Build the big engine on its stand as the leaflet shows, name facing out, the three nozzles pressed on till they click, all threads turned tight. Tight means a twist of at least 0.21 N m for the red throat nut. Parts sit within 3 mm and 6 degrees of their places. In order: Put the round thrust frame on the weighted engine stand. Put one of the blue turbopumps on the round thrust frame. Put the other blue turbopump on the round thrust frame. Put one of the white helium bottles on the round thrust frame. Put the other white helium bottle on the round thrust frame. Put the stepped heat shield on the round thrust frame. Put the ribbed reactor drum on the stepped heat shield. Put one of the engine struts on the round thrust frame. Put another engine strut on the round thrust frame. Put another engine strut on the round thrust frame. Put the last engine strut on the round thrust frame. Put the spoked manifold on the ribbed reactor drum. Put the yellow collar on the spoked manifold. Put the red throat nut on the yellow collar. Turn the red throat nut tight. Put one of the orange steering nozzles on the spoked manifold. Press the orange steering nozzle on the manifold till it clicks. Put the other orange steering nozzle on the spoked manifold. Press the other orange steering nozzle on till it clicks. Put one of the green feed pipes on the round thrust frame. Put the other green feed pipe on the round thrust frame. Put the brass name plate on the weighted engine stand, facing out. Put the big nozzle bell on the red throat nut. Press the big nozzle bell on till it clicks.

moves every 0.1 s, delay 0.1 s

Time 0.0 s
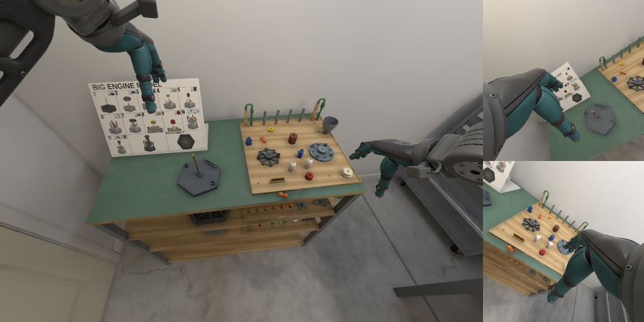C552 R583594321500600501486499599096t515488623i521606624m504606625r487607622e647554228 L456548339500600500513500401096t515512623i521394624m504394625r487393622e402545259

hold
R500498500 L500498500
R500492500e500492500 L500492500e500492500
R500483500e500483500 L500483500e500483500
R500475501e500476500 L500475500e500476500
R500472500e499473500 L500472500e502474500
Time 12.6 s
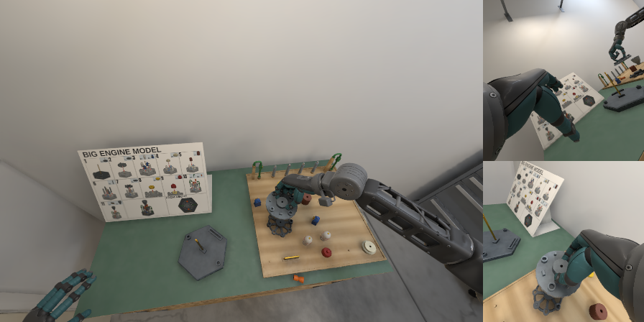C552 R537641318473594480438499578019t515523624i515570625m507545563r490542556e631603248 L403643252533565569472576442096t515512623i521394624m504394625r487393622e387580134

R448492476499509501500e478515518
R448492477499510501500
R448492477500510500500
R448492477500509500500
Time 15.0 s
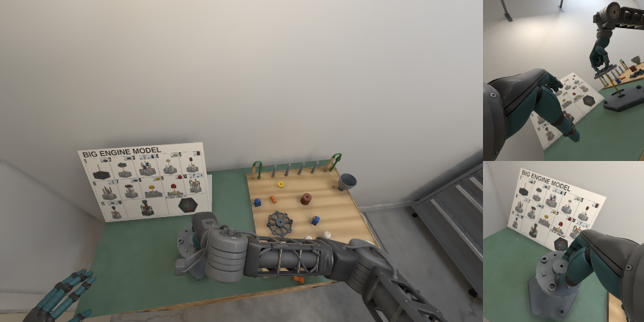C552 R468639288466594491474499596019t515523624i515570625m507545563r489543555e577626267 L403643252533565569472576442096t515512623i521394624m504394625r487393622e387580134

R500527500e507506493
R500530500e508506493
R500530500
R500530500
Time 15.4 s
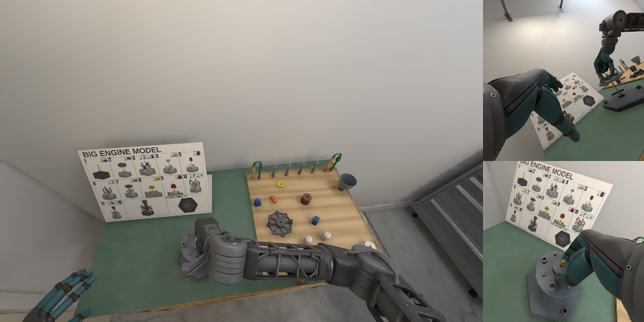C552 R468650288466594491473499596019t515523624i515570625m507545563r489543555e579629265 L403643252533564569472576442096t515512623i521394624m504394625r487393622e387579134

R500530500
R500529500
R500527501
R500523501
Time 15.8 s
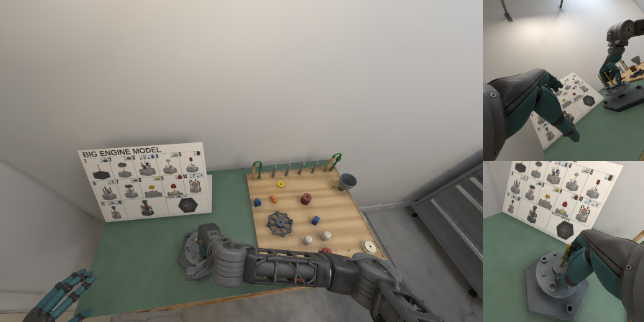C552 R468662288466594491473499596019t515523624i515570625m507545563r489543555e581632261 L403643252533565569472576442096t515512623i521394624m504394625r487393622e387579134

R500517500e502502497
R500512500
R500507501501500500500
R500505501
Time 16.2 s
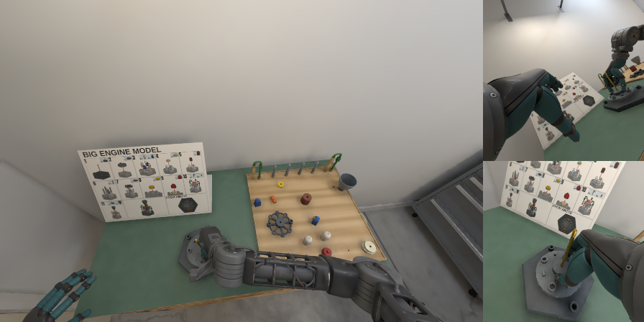C552 R468669288466594491473499596019t515523624i515569625m507545563r489543555e582633259 L403643252533564569472576442096t515512623i521394624m504394625r487393622e387579134

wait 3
Rt500511498i501490498
R500499500t501500500i500499500
Rt500498500i500502500
R500498500t500496500i500504500
R500494500t500491500i500510500m500499503r500499503
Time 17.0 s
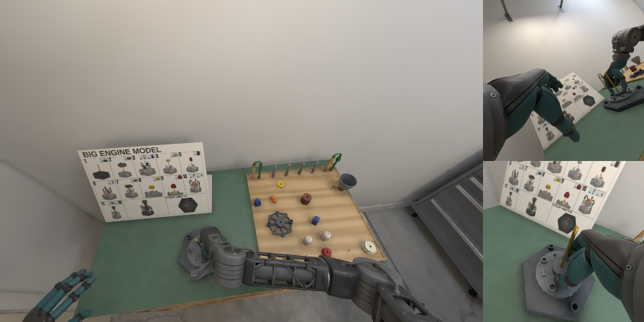C552 R468670288466594492474499596022t515520624i514571625m507545563r489543555e582634258 L403643252533564569472576442096t515512623i521394624m504394625r487393622e387580134

R501489500m500499506r500499505
R506482501500502499500t500496500m500500506r500499505
R515477503501504498500m500500506r501499505
R529480507501507495500i501500500m500500505r501499505e515492505
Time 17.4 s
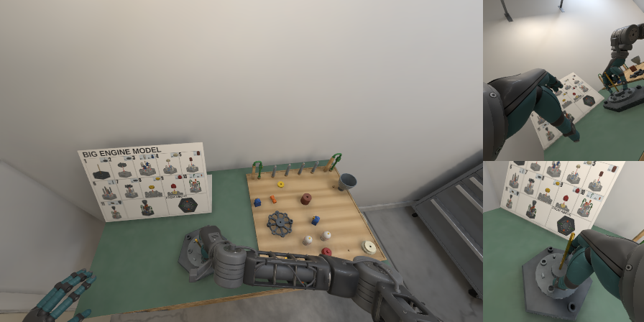C552 R469666288466594492474499597034t515512624i514580625m507544568r489542560e582633259 L403643252533564569472576442096t515512623i521394624m504394625r487393622e387579134

R543489510501510493500m500500504r500499504e523491502
R551496513501512491500r500499503e528491499
R555499513501513490500e529491496
R555500513500513490500m500500501e529491495
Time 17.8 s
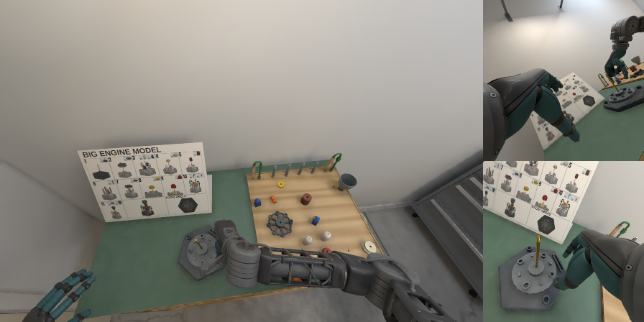C552 R481660291472596497484499599034t515513624i515580625m507544573r490541565e590630260 L403643252533564569472576442096t515512623i521394624m504394625r487393622e387579134

R556500513500514490500e528490494
R556501514500514490500e527489494
R555501514499513490500e527488494
R555501514498513490500e526487494
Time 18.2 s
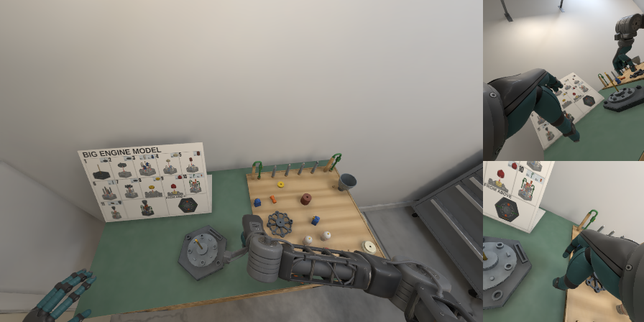C552 R507660297486599502505499600034t515513624i515580625m507544574r490540566e602626258 L403643252533564569472576442096t515512623i521394624m504394625r487393622e387580134

R555500514498513490500e525487494 L500500500
R555500514498513490500e524486493
R555501514498513491500e523486492
R556501515497514491500e522485493
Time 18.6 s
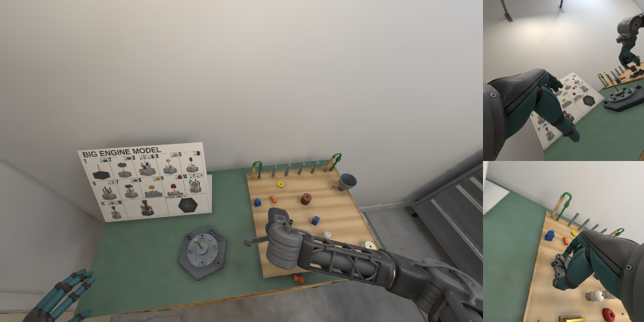C552 R530660303500600501523500597034t515513624i515580625m507544574r490540566e612620255 L403643252533564569472576442096t515512623i521394624m504394625r487393622e387579134

R556501515497514491500e520485493
R556500515496513491500e517484494
R555501514496513491500e516485494
R552503514496512491500
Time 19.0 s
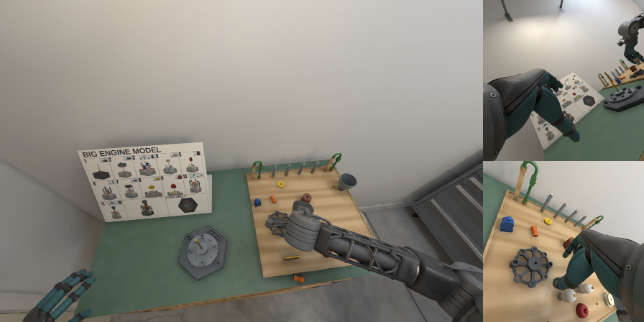C552 R550660308510599496539499592034t515513624i515580625m507544574r490540566e621614252 L403643252533564569472576442096t515512623i521394624m504394625r487393622e387579134

R546503513496511493500
R533503509497508495500
R521504505498505497500
R508504502499502498500
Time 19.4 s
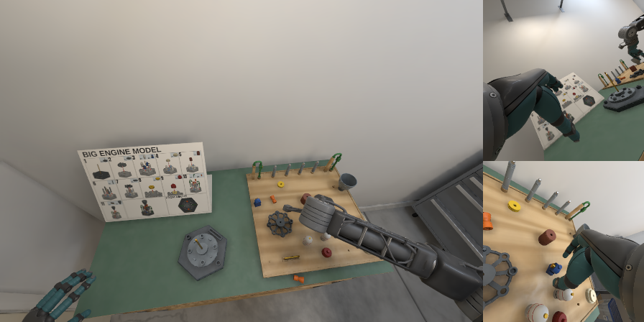C552 R572661314520597487554500584034t515513624i515580625m507544574r490540566e626610250 L403643252533564569472576442096t515512623i521394624m504394625r487393622e387579134

R502502501
hold
hold
hold
R499507500500499500500t501505500i500495500
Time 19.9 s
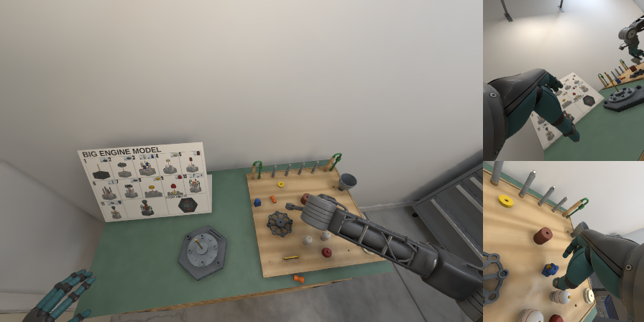C552 R574662314521597486556500583034t515513624i515580625m507544574r490540566e626610250 L403643252533564569472576442096t515512623i521394624m504394625r487393622e387579134

R499514500500498500500
R499518499t500505500i500495500
R500516499t500504500i500495500
R500512500t500504500i500495500
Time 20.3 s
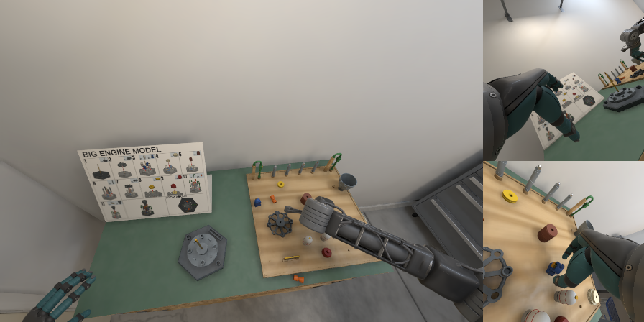C552 R573667314521597486554500584026t515518624i515575625m507544574r490540566e626611249 L403643252533565569472576442096t515512623i521394624m504394625r487393622e387579134

R500508500t500504500i500495500
Rt500504500i500495500
Rt500504500i500495500
Rt500505500i500495500
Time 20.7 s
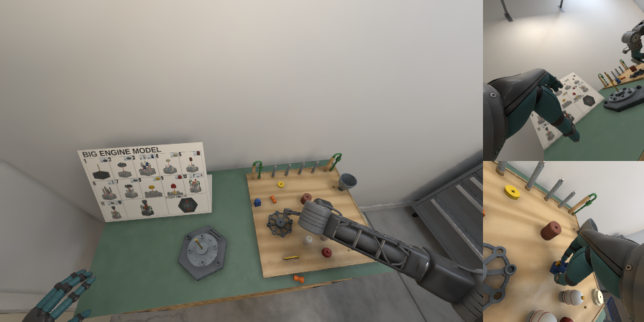C552 R573670314521597486554500584018t515523625i515568626m507544574r490540566e625612249 L403643252533564569472576442096t515512623i521394624m504394625r487393622e387579134

Rt500505500i500495500
Rt500505500i500495500
Rt499505500i500494500
Rt500503499i500496499
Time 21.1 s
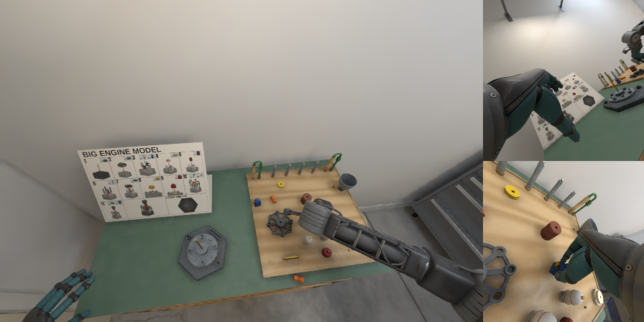C552 R573670314521597487554500584011t515527625i515564626m507544574r490540566e625612249 L403643252533564569472576442096t515512623i521394624m504394625r487393622e387579134

R500499500t501509498i502491497m500500498r500500498
R500498500t501514496i502486495m500500497r500500497
R500496500t501515495m500500497r500500497
R498489500500499500500t502517495i502486495m500500497r500500497
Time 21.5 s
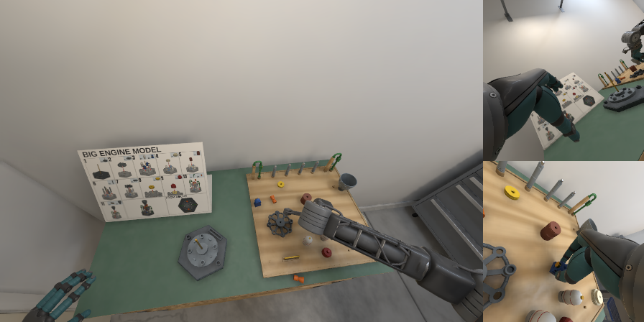C552 R573670314521597487554500584009t515528625i515561625m507544572r490540564e625612249 L403643252533564569472576442096t515512623i521394624m504394625r487393622e387579134

R495480499500498500500m500500497r500500497
R485473496500494500500t501516496m500500497r500500497e499493507
R471473491500489500500t501515496i502486496m500500497r500500497e495496510
R458476487500484500500
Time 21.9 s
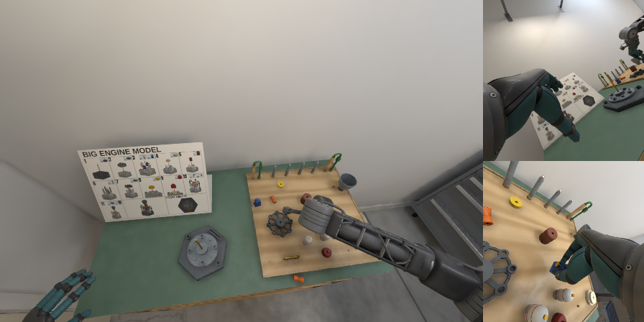C552 R571663313522597487551500586009t515528624i515561625m507544569r490540560e625611250 L403643252533564569472576442096t515512623i521394624m504394625r487393622e387579134

R450480484500481500500t501516496m500500497r500501498
R448481483500480500500
R447483483499479500500m500500497r500501498
R447483483499479500500e475506520
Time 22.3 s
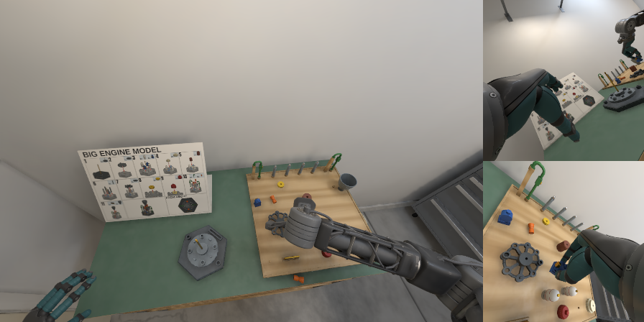C552 R550653307525597494525499597009t515528625i515561626m507544565r490541557e619613255 L403643252533564569472576442096t515512623i521394624m504394625r487393622e387580134

R447483483500480500500e472505521
R448482484500480500500m500501499r500502499e470504521
R448482483500480500500e468505520
R448482483500479500500e466503520
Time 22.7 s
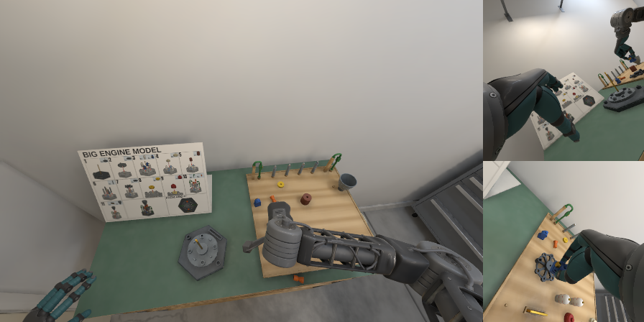C552 R529647300526597501497500600010t515528625i515561626m507545563r490543556e608615263 L403643252533565569472576442096t515512623i521394624m504394625r487393622e387580134

R448483483500479500500e465502519
R448483484500480500500e463499519
R448483483499480500500
R448482483499480501500
